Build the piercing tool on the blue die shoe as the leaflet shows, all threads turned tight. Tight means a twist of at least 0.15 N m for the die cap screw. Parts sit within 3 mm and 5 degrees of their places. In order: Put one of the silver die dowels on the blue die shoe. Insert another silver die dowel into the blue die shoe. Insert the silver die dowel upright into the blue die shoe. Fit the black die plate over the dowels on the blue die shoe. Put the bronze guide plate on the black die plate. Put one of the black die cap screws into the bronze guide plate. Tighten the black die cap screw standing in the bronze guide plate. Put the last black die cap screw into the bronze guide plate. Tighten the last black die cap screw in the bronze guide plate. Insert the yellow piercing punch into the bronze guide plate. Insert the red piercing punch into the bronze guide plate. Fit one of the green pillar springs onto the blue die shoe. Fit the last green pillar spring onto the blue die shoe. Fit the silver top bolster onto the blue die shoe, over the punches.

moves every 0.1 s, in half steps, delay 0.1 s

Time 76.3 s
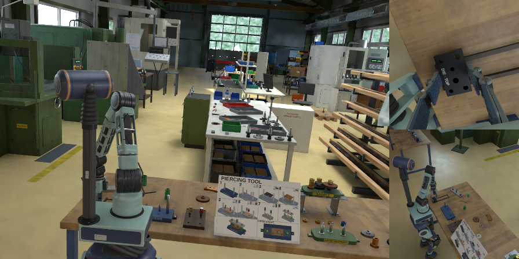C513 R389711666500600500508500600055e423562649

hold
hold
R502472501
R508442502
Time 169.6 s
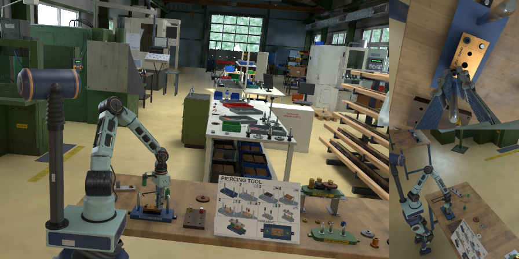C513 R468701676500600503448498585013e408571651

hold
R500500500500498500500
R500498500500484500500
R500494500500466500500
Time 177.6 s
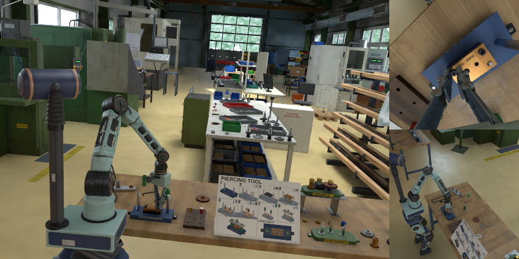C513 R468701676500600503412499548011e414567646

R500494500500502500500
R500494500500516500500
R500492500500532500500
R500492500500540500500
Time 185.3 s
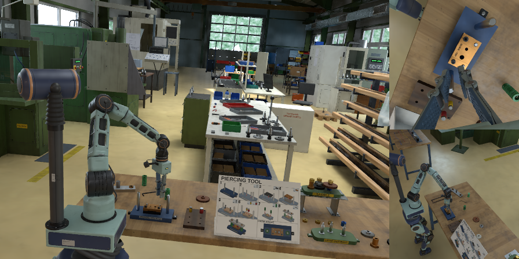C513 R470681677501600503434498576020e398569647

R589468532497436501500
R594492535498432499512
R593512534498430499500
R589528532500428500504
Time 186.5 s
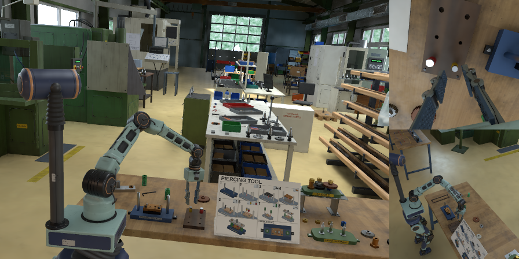C513 R511699693499600501409499458036e439588662

hold
hold
R498508499
R496518498501500498493
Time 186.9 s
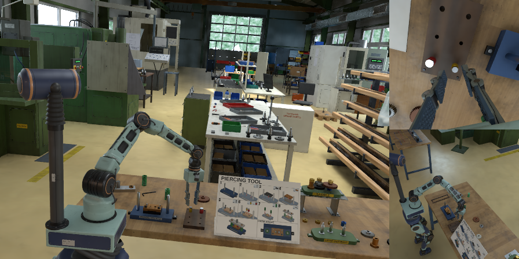C513 R511699693499600501410500457036e439588662

R498532499
R500538500
R501530498
R500514500
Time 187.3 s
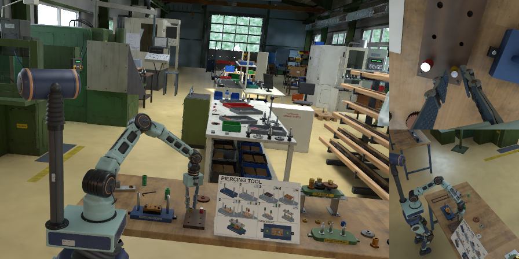C513 R511706692500600501410501457029e440591664

hold
hold
R500500500502500501479
hold
hold
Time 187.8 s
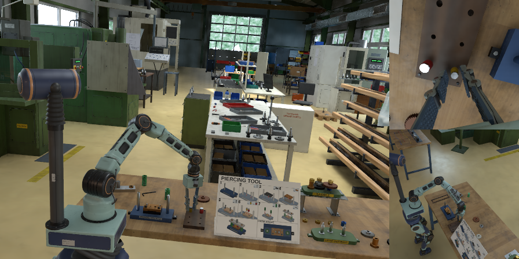C513 R511707693500600502410501457029e441591664

hold
hold
hold
hold
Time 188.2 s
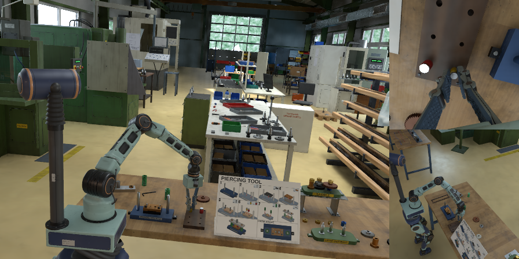C513 R511707692500600502410501457016e441591664

hold
R500484500
R497468501
R486450502
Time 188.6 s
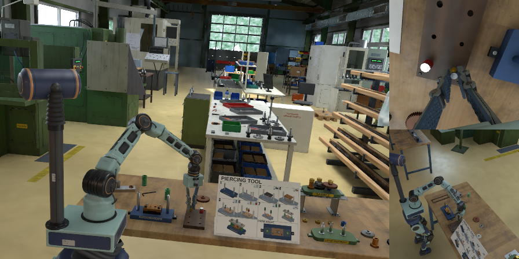C513 R511705693500600502410501457015e441591663

R471440504
R446440507
R425450508
R413460505499500497500
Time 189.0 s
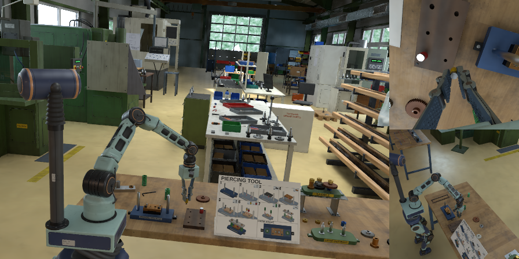C513 R502693693500600503410501457015e433583660

R409470500
R407480490500500500500
R405486485
R408492475500500500500
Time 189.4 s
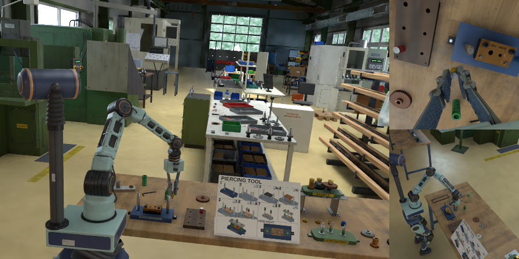C513 R482687692502600503410503457015e418572652

R409500467500500500500
R415510459
R426518460500500500500
R446528469
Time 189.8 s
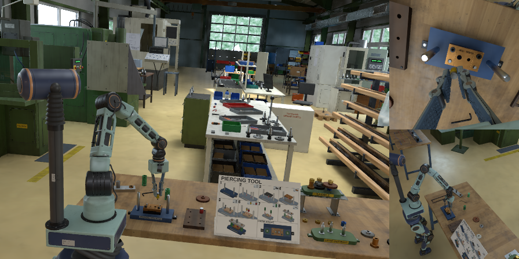C513 R462688684502600504410504457015e408564641

R468530482
R486520493
hold
hold
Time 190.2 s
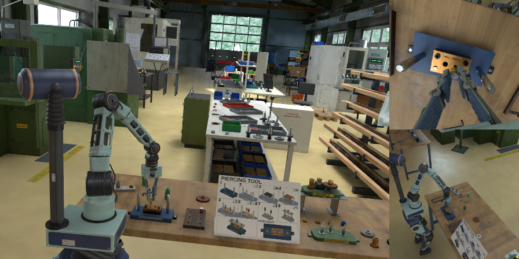C513 R456693681502600504410504457015e405562638

R500500500
hold
R500504500
R498506499499500502500
R498506499
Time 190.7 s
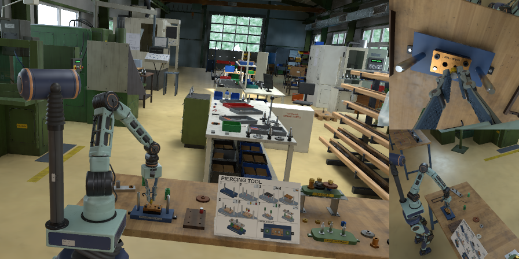C513 R456693681502600503410503457015e406562638

R498506499499500502500
R501508498
R500510500
R500510500
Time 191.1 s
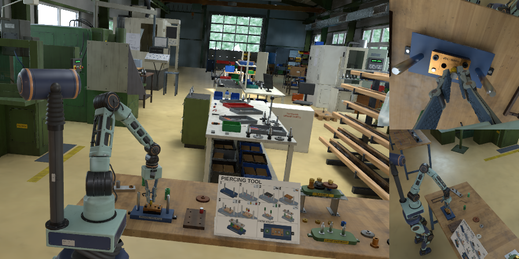C513 R456695681501600503410502457015e406563640

R500510500
R500510500
R500510500
R500510500
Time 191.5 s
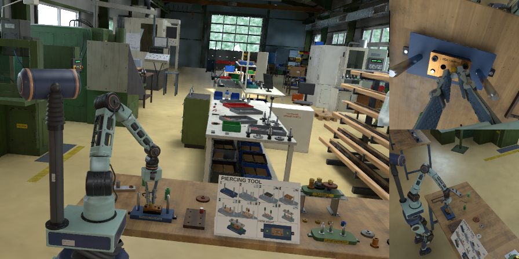C513 R456697681501600503410502457015e407564641

R500508500
R501506498
hold
R500500500
hold
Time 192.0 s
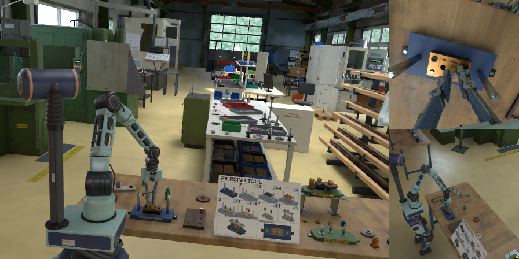C513 R456698681501600503410502457015e407565642

hold
hold
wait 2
R500500500500500500512
hold
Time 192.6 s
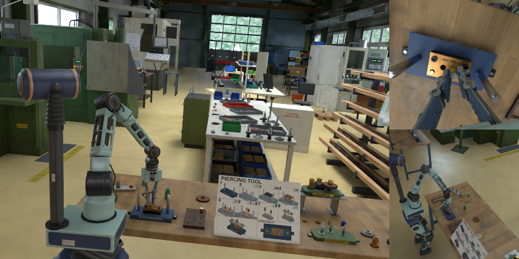C513 R456698681501600503410502457016e407565642

hold
hold
hold
R502480501
R504456502498498499500
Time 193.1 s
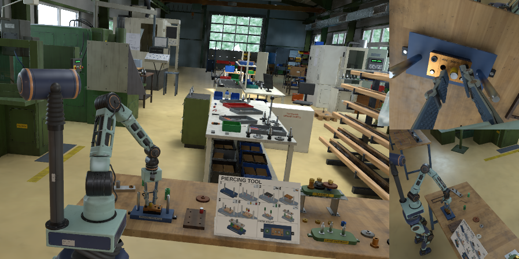C513 R456698681501600503410502457028e407565642

R524450518500492500503
R552458539500484500504
R575472552497478501500
R581482553497474501500
